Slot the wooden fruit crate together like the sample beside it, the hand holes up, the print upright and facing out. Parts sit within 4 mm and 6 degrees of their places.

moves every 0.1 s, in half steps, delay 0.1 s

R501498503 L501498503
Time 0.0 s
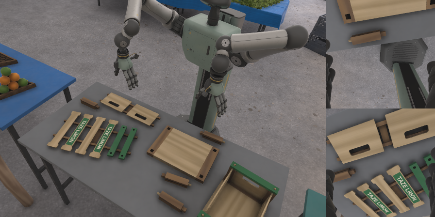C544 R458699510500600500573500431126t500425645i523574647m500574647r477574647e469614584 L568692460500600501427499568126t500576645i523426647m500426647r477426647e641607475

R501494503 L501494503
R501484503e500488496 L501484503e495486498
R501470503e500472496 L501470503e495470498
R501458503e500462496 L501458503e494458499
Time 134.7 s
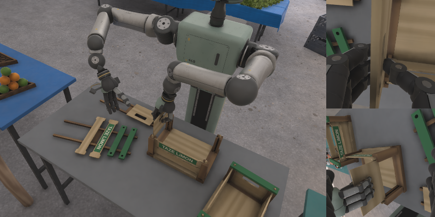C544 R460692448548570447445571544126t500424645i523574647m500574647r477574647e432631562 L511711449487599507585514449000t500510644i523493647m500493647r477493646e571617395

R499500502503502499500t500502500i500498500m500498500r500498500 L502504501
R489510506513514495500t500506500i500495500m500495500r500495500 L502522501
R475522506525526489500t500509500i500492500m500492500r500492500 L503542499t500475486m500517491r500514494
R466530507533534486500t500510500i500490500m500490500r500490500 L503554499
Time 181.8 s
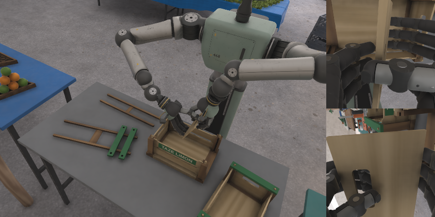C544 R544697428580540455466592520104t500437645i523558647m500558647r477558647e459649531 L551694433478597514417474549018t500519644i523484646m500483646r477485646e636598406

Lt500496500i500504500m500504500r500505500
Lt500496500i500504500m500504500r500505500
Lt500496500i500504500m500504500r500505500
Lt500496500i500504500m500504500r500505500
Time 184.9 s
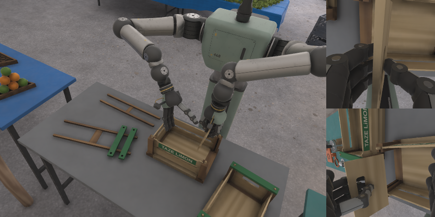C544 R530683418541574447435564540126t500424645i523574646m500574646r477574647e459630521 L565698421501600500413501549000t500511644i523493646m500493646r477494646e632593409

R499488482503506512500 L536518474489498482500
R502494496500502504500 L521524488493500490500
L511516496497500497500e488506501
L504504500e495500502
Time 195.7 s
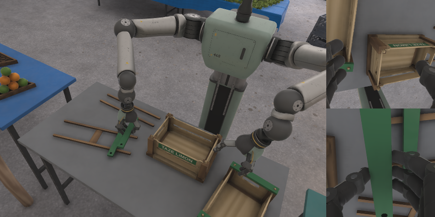C544 R470723442500600499404500526024t500479644i523521646m500521646r477520646e463626511 L572679374469594516417465543099t500559645i523443647m500443647r477443647e658596407

R596442478503508499500e529448456
R614468471501506498500e532468444
R623486470500508500500e536486435
R624496473500508500500e540498430
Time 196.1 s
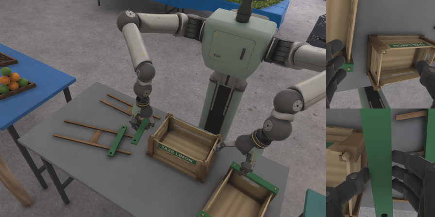C544 R491712437500600500405500532024t500479644i523521646m500521646r477520646e467614504 L572679373469594516417465543099t500559645i523443647m500443647r477443647e658596407

R623496470500508500500e552490425
R623496470500508500500e561482424
R623494470500508500500e564488426
R624494473501508498500e564502430
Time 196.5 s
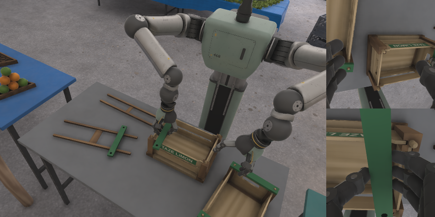C544 R518712430499600500407499538024t500479644i523521646m500521646r477520646e478611488 L572680373469594516417465543099t500559645i523443647m500443647r477443647e658596407

R624494473499508497500e570506433
R621496471498508499500
R619496470500508500500
R613496474500506500500e592488447
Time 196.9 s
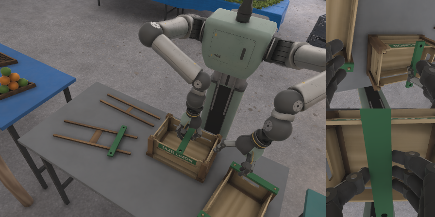C544 R545711423500600500410500543024t500479644i523521646m500521646r477520646e494612473 L572680373469594516417465543099t500559645i523443647m500443647r477443647e658596407

R603496476498506499500e590486457
R588496481
R572502486498502499500
R549512489498502499500
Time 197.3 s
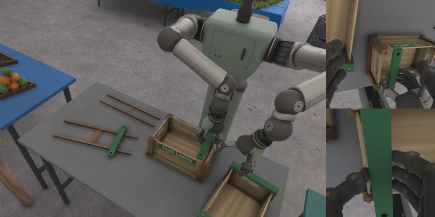C544 R567711418500600500411500546024t500479644i523521646m500521646r477520646e513611463 L572680373469594516417465543099t500559645i523443647m500443647r477443647e658596407

R527520495
R512514499
hold
hold
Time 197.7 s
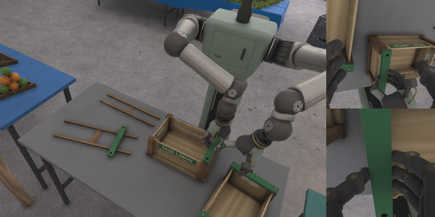C544 R572714416500600500412500547024t500479644i523521646m500521646r477520646e519614460 L572680373469594516417465543099t500559645i523443647m500443647r477443647e657596407

R500498504500500500500
R498498504
R498498504
R498498505 L498498504
R495498506 L498498505
hold
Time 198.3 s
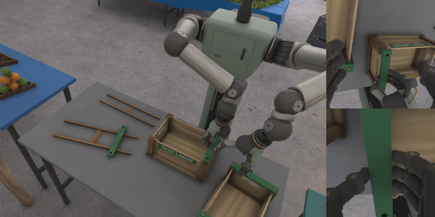C544 R572714417500600500412500547024t500479644i523521646m500521646r477520646e519614460 L572680373469594516417465543099t500559645i523443647m500443647r477443647e657596407

hold
hold
R501504503502502501500t500525489m500484494
R503510503503502503500
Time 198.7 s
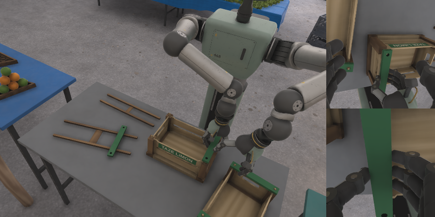C544 R572714417500600500412500547024t500479644i523521646m500521646r477520646e519613461 L572680374469594516417465543099t500559645i523443647m500443647r477443647e657596407

R502510505
R500508504
R498510504
R498510504
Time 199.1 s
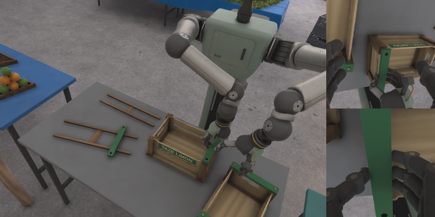C544 R572716417498600501412498548024t500479644i523521646m500520646r477520646e521615460 L572680374469594516417465543099t500559645i523443647m500443647r477443647e657596407

R499508502
R498508504 L498498504
hold
hold
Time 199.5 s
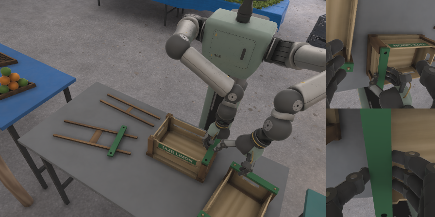C544 R572718417498600501412498548024t500479644i523521646m500520646r477520646e521616459 L572680374469594516417465543099t500559645i523443647m500443647r477443647e657596407

R498500504
hold
hold
R498510504
R499518506
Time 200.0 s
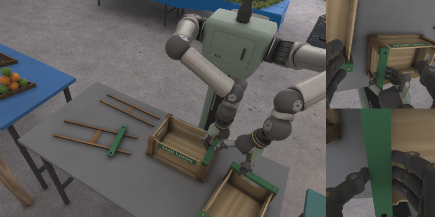C544 R572718417498600501412498548024t500479644i523521646m500520646r477520646e521616459 L572679374469594516417465543099t500559645i523443647m500443647r477443647e657596407

R499514506
R498510505
R499510506500498500500
hold
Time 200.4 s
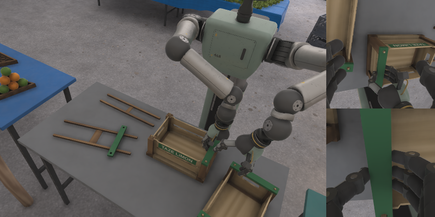C544 R572721417498600501412498548024t500479644i523521646m500520646r477520646e521618459 L572679374469594516417465543099t500559645i523443647m500443647r477443647e657596407

R499512506
R498512505503498499500
hold
Rt500526488m500485495
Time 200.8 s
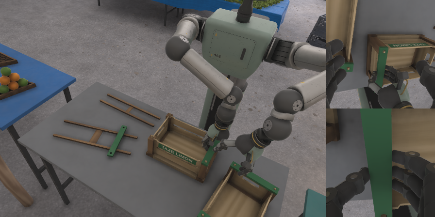C544 R572721417499600501412498547024t500479644i523521646m500520646r477520646e521618459 L572679374469594516417465543099t500559645i523443647m500443647r477443647e657596406

hold
hold
R498498504500500500500t500514495i500493498m500492498r500493498
R499496506t500499500i500499500m500499500r500499500
Ri500501500m500501500r500501500
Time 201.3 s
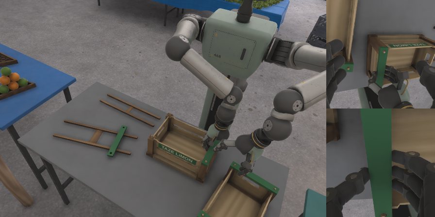C544 R572720417499600502412498548025t500478644i523521646m500521646r477520646e521618459 L572680374469594516417465543099t500559645i523443647m500443647r477443647e657597407

hold
Rt500501500i500501500m500501500r500501500
Rt500500499i500501500m500501500r500501500
Rt500496500i500505500m500505500r500505500
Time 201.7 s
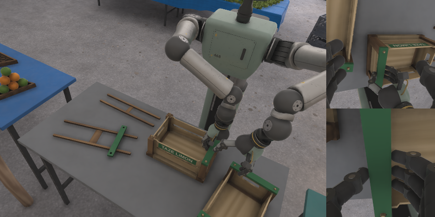C544 R572720417499600502412498547028t500476644i523522646m500522646r477521646e521618459 L572679374469594516417465543099t500559645i523443647m500443647r477443647e657596407

Rt500490500i500508500m500509500r500509500
Rt500486500i500511500m500511500r500512500
R498496504t500490501m500509500
R499484502t500495501
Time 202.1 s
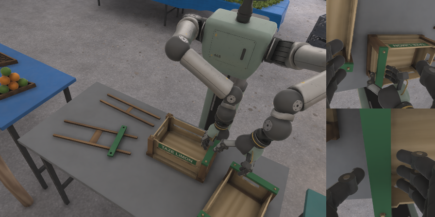C544 R572720418499600502412498547047t500466644i523531646m500531647r477531646e521618459 L572679374469594516417465543099t500559645i523443647m500443647r477443647e657596407

R499472502
R499462502
R495460506
R466472513500498500500
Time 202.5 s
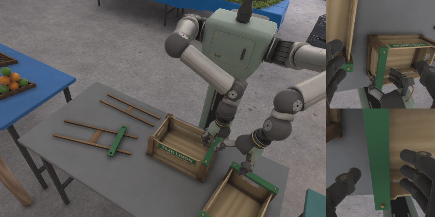C544 R572714417499600501412498547054t500463645i523534646m500535646r477535646e520615460 L572679374469594516417465543099t500559645i523443647m500443647r477443647e657596407

R431490521500496500500
R402498528500496500500
R387498532500496500500
R381498534500494500500
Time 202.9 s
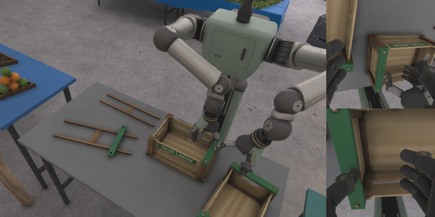C544 R556712422499600501411498545054t500463645i523534646m500535646r477535646e509611465 L572680374469594516417465543099t500559645i523443647m500443647r477443647e657596407

R383498535500494500500
R385498536500494500500
R383498535500492500500
R381498534500492500500e438490564
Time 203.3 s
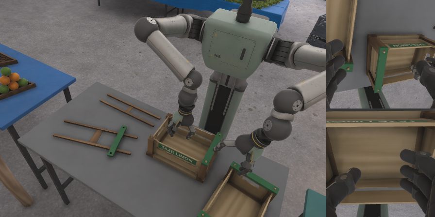C544 R530712429499600501409499541054t500463645i523534646m500535646r477535646e489609478 L572679374469594516417465543099t500559645i523443647m500443647r477443647e658596407

R381500534500492500500
R381498534500492500500
R381498534500494500500
R381498534500494500500
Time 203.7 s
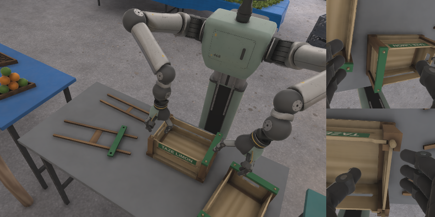C544 R504712435499600501406499535054t500463645i523534646m500535646r477535646e476608493 L571679374469594516417465543099t500559645i523443647m500443647r477443647e658596407

R381498534500492500500
R382498532500492500500
R382500532500492500500e474516548
R384506533499494502500e477522540
